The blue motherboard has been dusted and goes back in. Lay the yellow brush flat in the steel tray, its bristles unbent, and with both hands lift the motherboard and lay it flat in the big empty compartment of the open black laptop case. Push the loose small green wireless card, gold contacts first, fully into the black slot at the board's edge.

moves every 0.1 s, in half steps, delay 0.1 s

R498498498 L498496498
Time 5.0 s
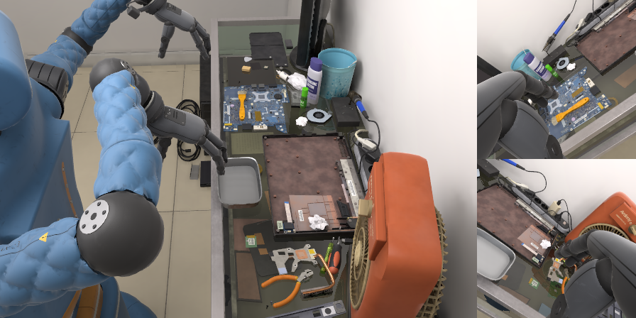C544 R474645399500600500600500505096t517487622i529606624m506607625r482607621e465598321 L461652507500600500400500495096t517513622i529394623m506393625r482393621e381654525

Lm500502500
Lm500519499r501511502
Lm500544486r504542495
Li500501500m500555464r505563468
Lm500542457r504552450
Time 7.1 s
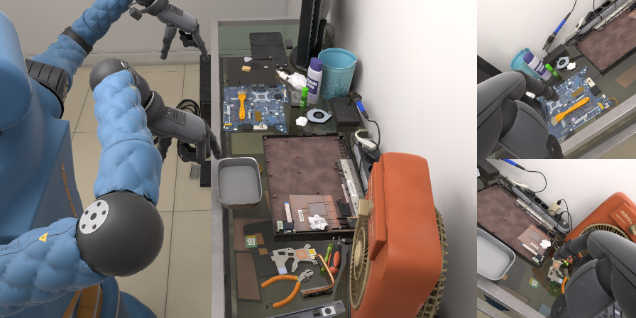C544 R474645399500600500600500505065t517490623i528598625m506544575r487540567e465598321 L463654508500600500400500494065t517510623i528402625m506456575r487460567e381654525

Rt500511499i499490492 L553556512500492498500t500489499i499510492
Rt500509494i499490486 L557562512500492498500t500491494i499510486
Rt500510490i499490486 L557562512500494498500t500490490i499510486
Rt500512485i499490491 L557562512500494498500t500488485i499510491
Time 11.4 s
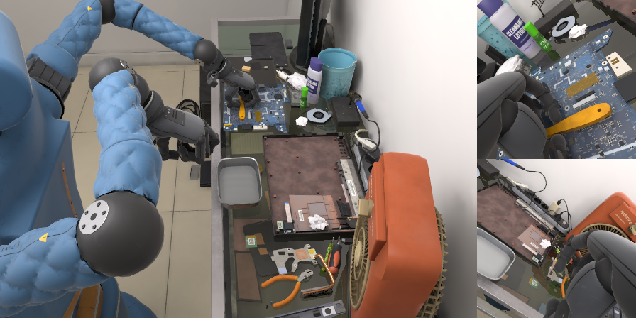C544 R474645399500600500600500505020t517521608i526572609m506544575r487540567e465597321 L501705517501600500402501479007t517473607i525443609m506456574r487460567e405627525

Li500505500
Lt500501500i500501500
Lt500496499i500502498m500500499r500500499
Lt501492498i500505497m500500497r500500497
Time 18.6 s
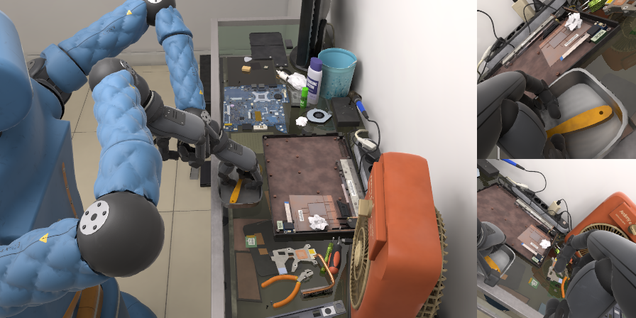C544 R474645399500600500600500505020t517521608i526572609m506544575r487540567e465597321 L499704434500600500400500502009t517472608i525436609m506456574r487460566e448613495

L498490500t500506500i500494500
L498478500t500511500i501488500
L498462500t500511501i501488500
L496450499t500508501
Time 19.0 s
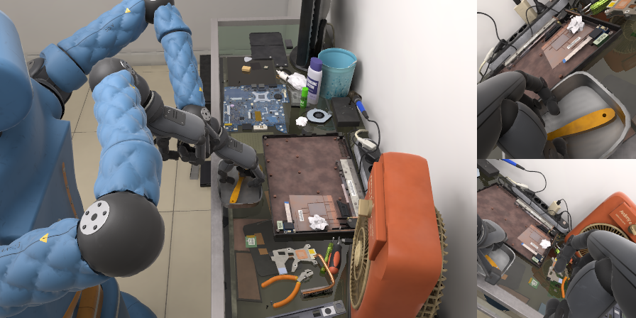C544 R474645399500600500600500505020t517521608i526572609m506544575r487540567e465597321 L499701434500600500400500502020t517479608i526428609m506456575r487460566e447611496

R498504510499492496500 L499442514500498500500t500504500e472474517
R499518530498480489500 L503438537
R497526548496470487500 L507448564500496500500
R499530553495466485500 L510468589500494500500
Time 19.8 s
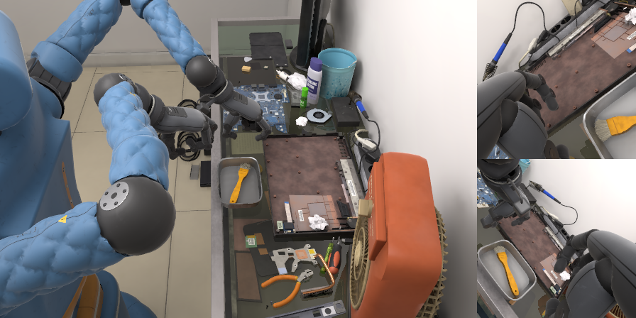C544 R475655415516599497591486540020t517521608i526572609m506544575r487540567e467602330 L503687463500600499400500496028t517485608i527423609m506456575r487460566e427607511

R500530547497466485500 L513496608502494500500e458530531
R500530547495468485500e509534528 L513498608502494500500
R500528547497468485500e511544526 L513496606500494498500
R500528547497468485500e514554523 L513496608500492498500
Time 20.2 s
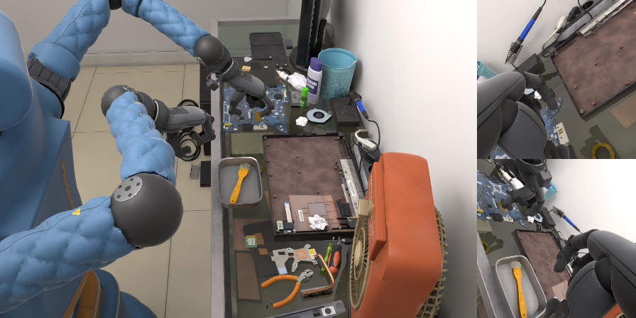C544 R476662426528596498576479562020t517521608i526572609m506544575r487540567e468607336 L506686487500600500400500492028t517485608i527423609m506456575r487460566e416613519

R500530547497466485500e516570521 L513496608502492500500
R500530547497466485500e515572517 L513496606502494500500
R500530547497468485500e509562518 L513496606502494500500
R500530547497468485500e505562519 L511496608502494500500
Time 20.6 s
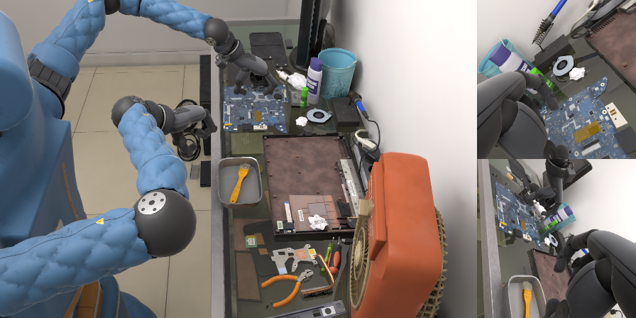C544 R477669437538592503555474579020t517521608i526572609m506544575r487540567e471620341 L510687511500600500401500487028t517485608i527423609m506456575r487460566e411618522

R500530547497466485500e503568517 L511498608500494498500
R500532545497466485500e501562514 L513500606500494498500
R500532543497468485500e497558516 L511516594502494500500
R500532543497468485500e495552515 L508538569
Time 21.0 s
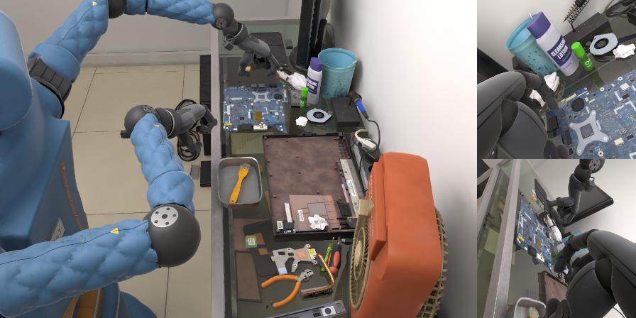C544 R477676448546588511530473591020t517521608i526572609m506544575r487540567e471633345 L513687535500600499402500482028t517485608i527423609m506456575r487460566e413621522

R500532543497466485500e493554517 L503548541
R500536543497466485500e491562517 L499548518
R500534543497468485500e489552518 L500530502
R501536541497468485500e486542520 L499510496
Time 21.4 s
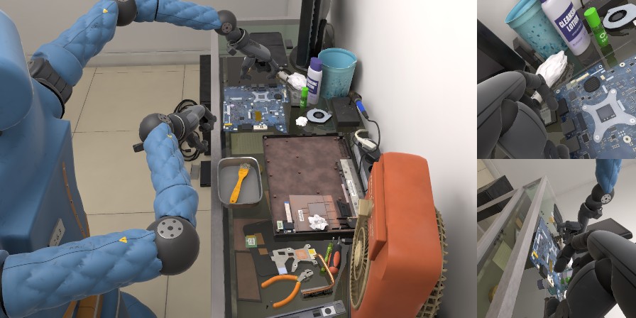C544 R478684459552583520503474597020t517521608i526572609m506544575r487540567e470645349 L514698544499600500402499482028t517485608i527423609m506456575r487460566e418626521

R501536539497466485500e484542521 L497498495
R501540537495466485500e482538521
R500538535496472487500e481528525
R501532531499482492500e481526527
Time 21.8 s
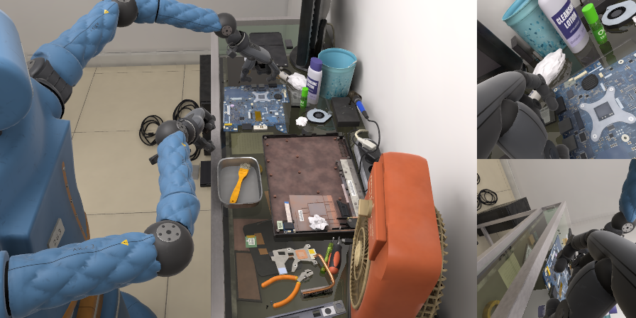C544 R479693468555578530477479595020t517521608i526572609m506544575r487540567e467654353 L514699543500600500402500482028t517485608i527423609m506456575r487460566e419626521

R500522522501492496500e484524521
R499508508500498498500e492512513
R498498500e497502504
hold
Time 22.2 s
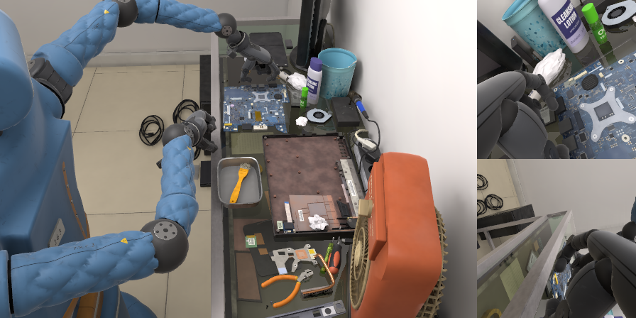C544 R479697473555577533471480594020t517521608i526572609m506544575r487540567e464658357 L514699544500600500402500482028t517485608i527423609m506456575r487460566e419627521

hold
hold
hold
L497494495
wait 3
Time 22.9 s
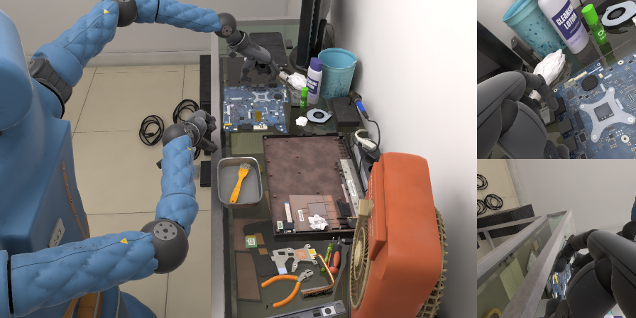C544 R479697473555577533471480594020t517521608i526572609m506544575r487540567e464658357 L514699543500600500402500482028t517485608i527423609m506456575r487460566e419626521

L494506497
L492514499
L494516499
L496514497
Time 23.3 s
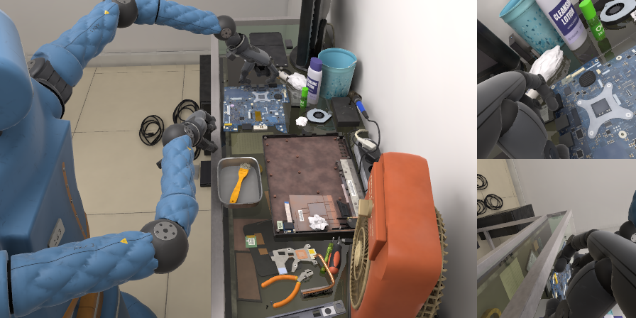C544 R479697473555577533471480594020t517521608i526572609m506544575r487540567e464658357 L513702544500600500402500482028t517485608i527423609m506456575r487460566e419627521

L497510495
L499504496
hold
hold
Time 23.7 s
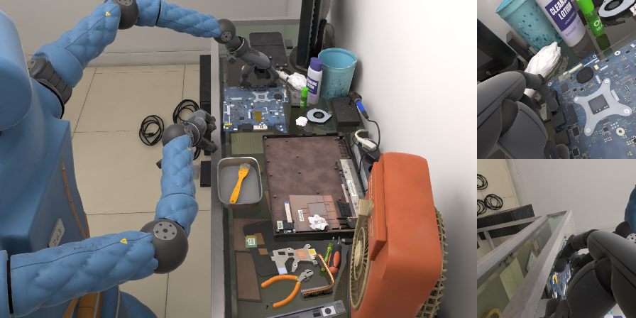C544 R479697473555577533471480594020t517521608i526572609m506544575r487540567e464658357 L514704544500600500402500481028t517485608i527424609m506456575r487460566e419628521

Lt501497500i500502501
Lt500495500i499505501
hold
Lt500496500i500505500
Lt500501500i499505500
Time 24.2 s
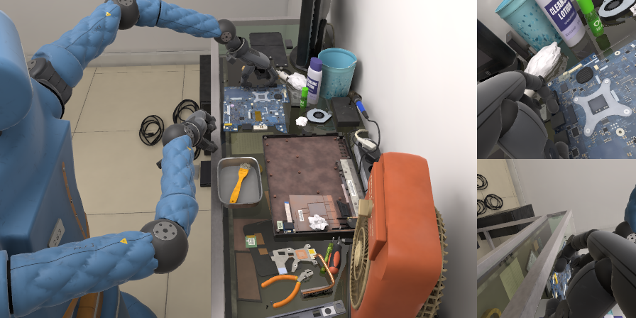C544 R479697473555577533471480594020t517521608i526572609m506544575r487540567e464658357 L514704543500600500402500481023t517481608i526428609m506456575r487460566e419628521

Lt501498499i500503498
Li500504498m500500498r500500499
Lt501495499i500504498r500500498
Lm500500497
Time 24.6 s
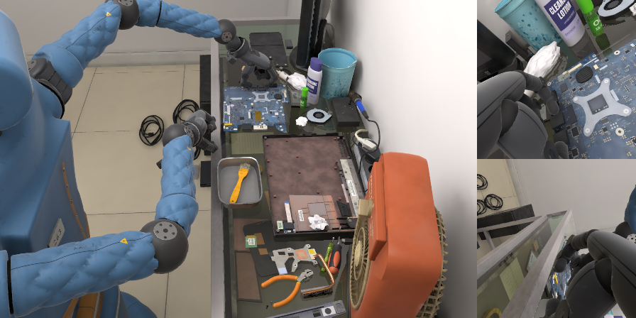C544 R479697473555577533471480594020t517521608i526572609m506544575r487540567e464658357 L514704543500600500402500482022t517481608i526429609m506456574r487460566e420628520

Lr500500498
hold
L496498497
L489498496
L481498494
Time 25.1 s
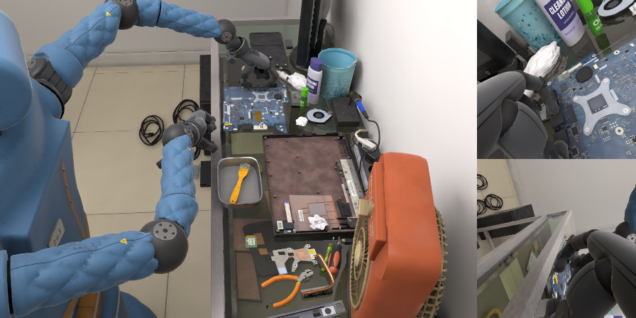C544 R479697473555577533471480594020t517521608i526572609m506544575r487540567e464658357 L513704543500600500402500482021t517480608i526429609m506456572r487460564e420628520

L472498495
L465498494
L455498492
L447498490
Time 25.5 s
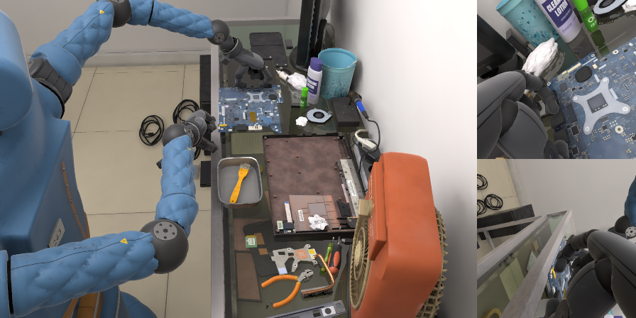C544 R479697473555577533471480594020t517521608i526572609m506544575r487540567e464658357 L508704543500600500402500481021t518480608i526429609m506456572r487460564e414628522

L443498490500500500500
L443498490t500496498i500507498m500500499r500499499
L446498486
L449498478t499494498i499508498m500500498
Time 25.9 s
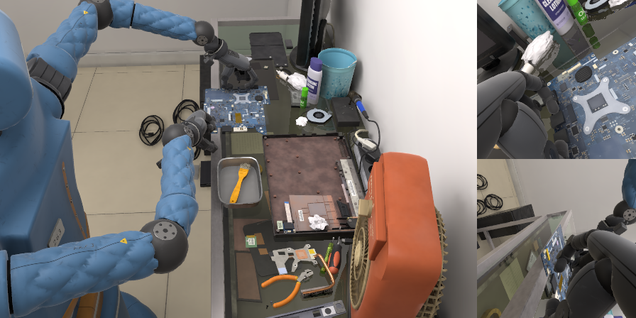C544 R479697473555577533471480594020t517521608i526572609m506544575r487540567e464658357 L496704541500600500402500481021t518480608i526429609m506456571r487459563e400631526

L462498465
L474498455t500493498i499509497r500500499
L481500448
L485498446t502492498i499510497m500500499r500500499
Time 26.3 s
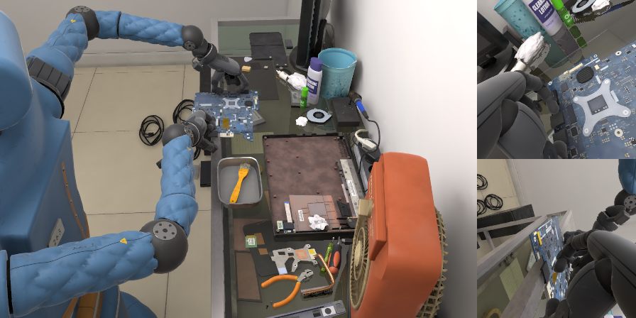C544 R479697473555577533471480594020t517521608i526572609m506544575r487540567e464658357 L490704534501600500402501481021t516480608i526429609m506456570r487459562e389641527

L486498453
L489498461t502490497i499512496m500500499r500500499
L489500470
L492500476
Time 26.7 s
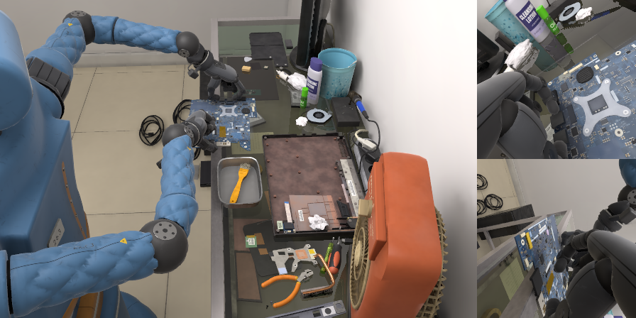C544 R479697473555577533471480594020t517521608i526572609m506544575r487540567e464658357 L488704525500600500402500481021t516480608i526429609m506456569r487459561e386644527

L494500487t502488497i499513495m500500499r500500499
hold
Lt502487496i499514494m500500498r500499498
hold
R496500497 Lt503486496i499515494
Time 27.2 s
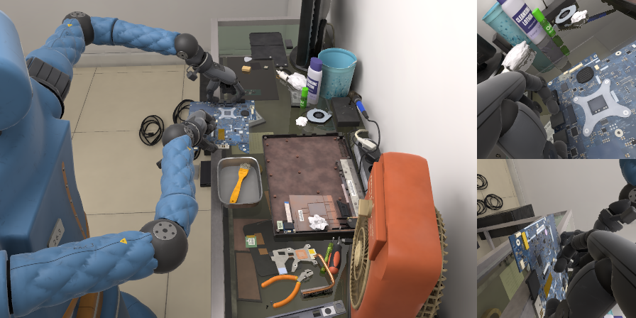C544 R479697473555577533471480594020t517521608i526572609m506544575r487540567e464658357 L487704523500600500402500481021t516480608i526429609m506456567r487458559e386645527

R492510499
R490520500500504500500 Lt503484495i499517493m500499499r500500499
R492522501
R496516499
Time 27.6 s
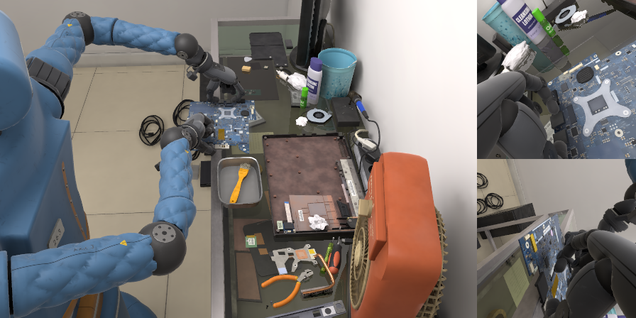C544 R478701473555577532472480594020t517521608i526572609m506544575r487540567e463660358 L487704523500600500402500481021t516480608i526429609m506456566r487458558e386645527

R498510498 Lt503483494i499518492m500500499
R498506498e494514501 L496500497
Re494512501 Lt503481494i498519491m500500499r500500499
hold
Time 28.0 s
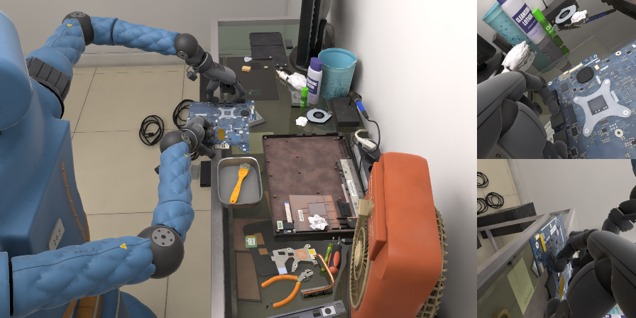C544 R478703473555577532472480594020t516521608i526572609m506544575r487540567e461663358 L487704523500600500402500481021t516480608i526429609m506455565r487458558e386645527

Rt501499500
Rt502499500
Rt502502500i500498500
Rt501504500i500495500
hold
Rt501499500i500495500
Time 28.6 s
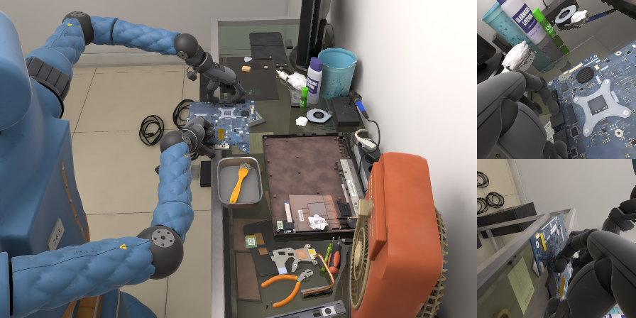C544 R478703473556577532473480594018t517522607i526570609m506544575r487540567e461664358 L487704523500600500402500481021t516480608i526429609m506455564r487458557e386644527

Ri500495500
hold
Rt501499501i500495500
Ri500500501
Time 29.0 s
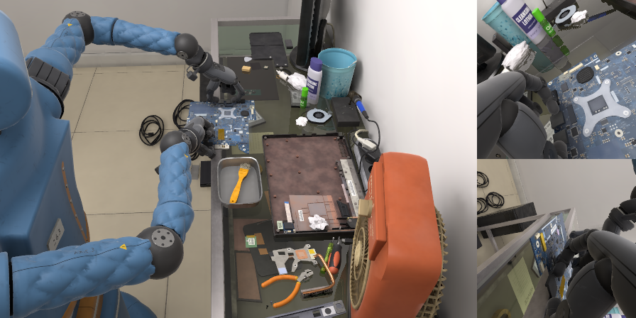C544 R478703473556577532472480594015t516522607i525563609m506544575r487540567e461664358 L487704523500600500402500481021t516480608i526429609m506455564r487458557e386644527

Rt501506500i499495498m500500498r500500499
Rt501504499i500498498m500500497r500500498
Rt501504499i500496498r500500497
Rm500500498
R498500500t501503499
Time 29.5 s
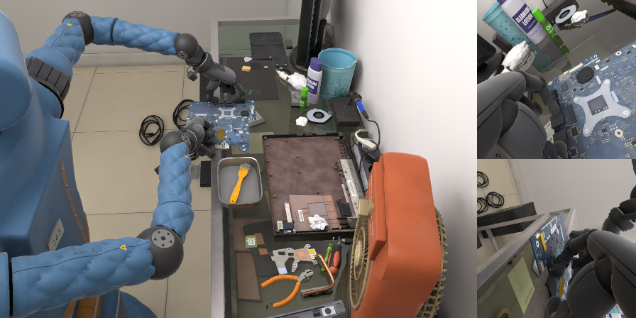C544 R478703473556577532473480594014t517524607i525564609m506544573r487540565e461664358 L487704523500600500402500481021t516480608i526429609m506455564r487458557e386644527

Ri500494498m500500498
Lt504481493i498520491m500500499r500499499
Rt501504498i500493497r500501499 L496498497
R498492500 L496492497
R498484500t501506498i499492496m500500499r500501498 L496484497
R498474500 L499472496
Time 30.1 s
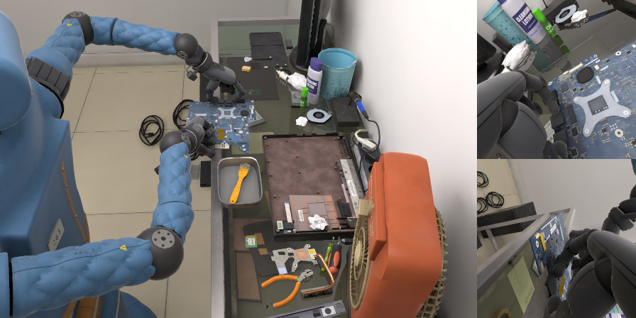C544 R478703472555577532473480594013t517525608i525564610m506544570r487541563e461664358 L487704523500600500402500481021t516480608i526429609m506455564r486457556e386645527

R497464495t500507497i499490495m500500498 L499462492
R496456489 L499454484
R500452478500498498500 L499452473
R505460452t500509496i499489494m500500499r500500499 L505460448
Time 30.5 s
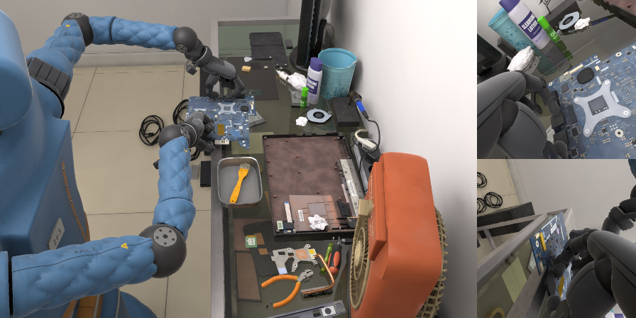C544 R478697472556577532473480594013t517525608i525564610m506544569r487541562e463661356 L487697522500600500402500481021t516480608i526429610m506455564r486457556e385645527

R513474429 L514474425500500500500
R534486423t500510495i499488493m500500499r500500498 L533484421
R555492431500496500500 L552490428e582410497
R567496443t501511495i499486493m500500499 L566494439500498500500e599412483
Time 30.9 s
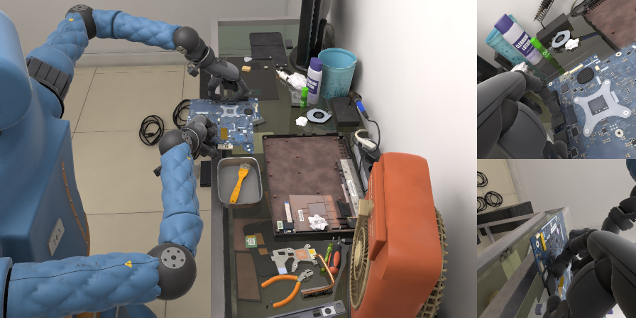C544 R482691458556576532473480594012t517525608i525564610m506544568r487541560e469659343 L491692509500600500402500480021t516480608i526430610m506455564r486457556e392637527

R574494451 L573496448e603426472
R576494453t501512495i499485492m500500499 L576494451e600438463
R578494453500496500500e514454470 L576492451
R579494456t501513494i499485491m500500499r500501499 L578492451500498498500
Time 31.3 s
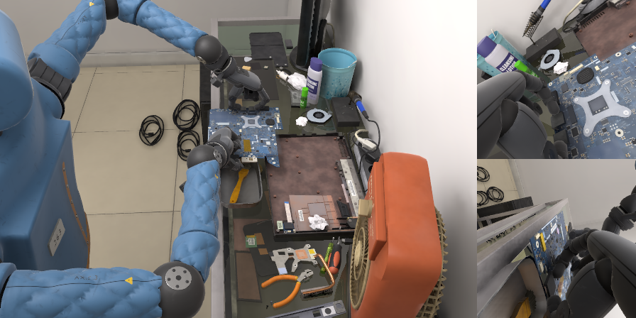C544 R499692447556576533472480594012t517525608i525563610m506544567r487541559e473654333 L506692498499600500402499479021t516480608i526430610m506455564r486457556e413621522

R579492456t501514494i499484490 L578492453
R577494457 L578494453
R577496455500498498500t502515493i499483489m500500499r500500499 L580492454
R575498457 L578496453
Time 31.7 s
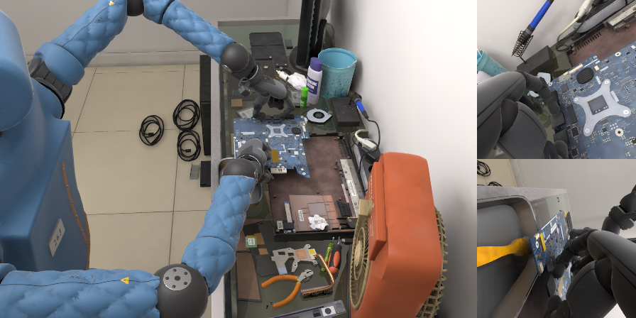C544 R517691437555577533471480594012t517525608i525563610m506544566r487542559e474646327 L524692488499600500402499478021t517480608i526430610m506455564r486457556e432614511

R573502458500496500500 L576498453
R559508466t502517492i498482488m500501499r500500499 L562504461500500498500
R539514475 L546508470
R519516487 L526512482
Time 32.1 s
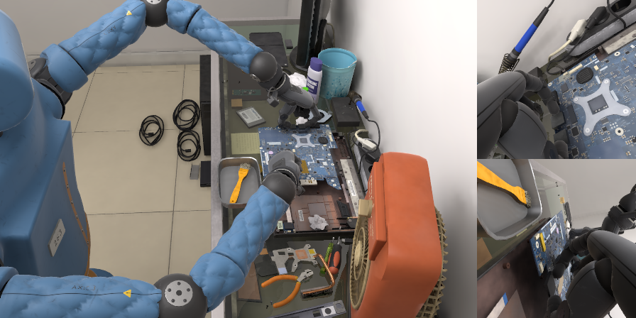C544 R534693428555577534470480593012t517525608i525563610m506544565r487542558e473653327 L540694479499600500403499477021t517480608i526430610m506455564r486457556e447616498

R503518494 L510514492
R494512499 L501508496
hold
hold
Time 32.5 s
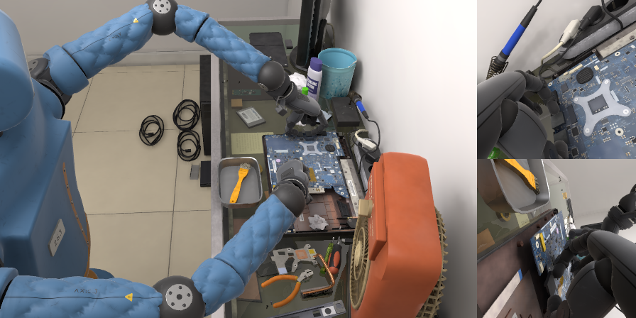C544 R537697426555576534470480593012t516526608i525564610m506545564r487542557e472656329 L543698477499600500403499478021t517480608i526430610m506455564r486457556e450618495

L498492498
hold
R491498502500500500500 L500494498500504498500
R489502504500502500500 L503498496
R489504502 L503502496500504500500
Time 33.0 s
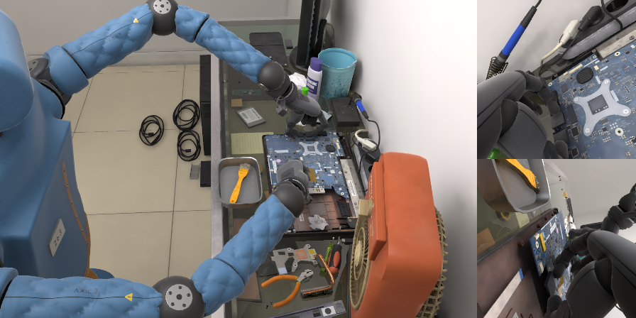C544 R537697426555576534471480593012t516526608i525563610m506545564r487542557e472656329 L544698477500600500402500478021t517480608i526430610m506455564r486457556e450619495

R491506502 L501504496
R491508502 L496504497
R491508502 L496504497
R492506501 L498502498
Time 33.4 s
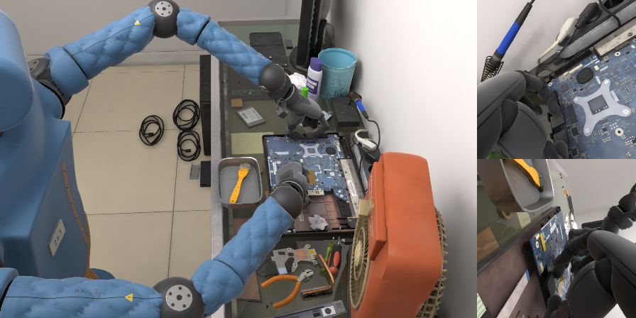C544 R537699427556576533472480594012t516526608i525563610m506545564r487542557e472657329 L544700477499600500402499479021t517480608i526430610m506455564r486457556e451620494

R491504502 L499500496
hold
L496496497
hold
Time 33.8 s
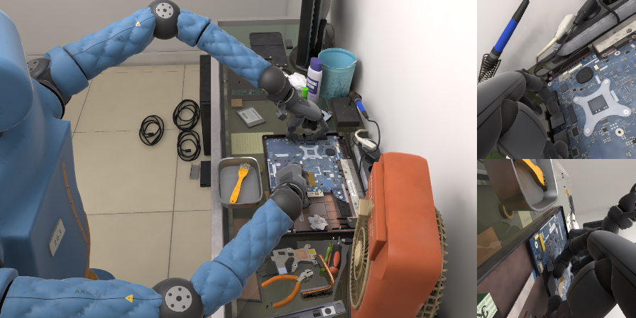C544 R537701427556576533472480594012t516526608i525564610m506545564r487542557e472658329 L544702477500600500402500480021t517480609i526430610m506455564r486457556e451621494

R491498502
Rt502513494i499485491m500500499
Rt501504498i500495497
Rt500499500i500501500m500500501
Rt500498500m500500501
Rt500497500i500502500
Rt500497500i500503500
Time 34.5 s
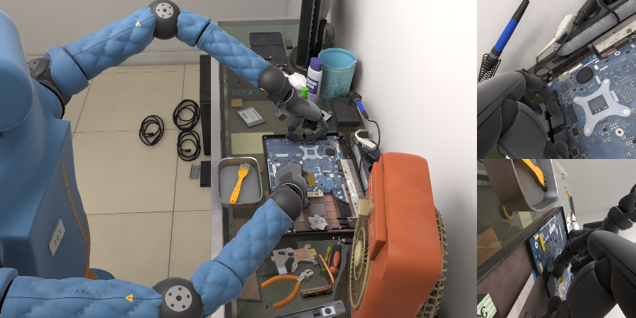C544 R537701427556576533471480594014t516524608i525564610m506545565r487542557e472658329 L544702477500600500402500480021t517480609i526430610m506455564r486457556e451621494

Rt500494500i501508500m500500501r500499501
Rt501494500i501507499m500499505r500499505
Rt501496500m500499507
Rt501501500i500501499m500499507r500499506
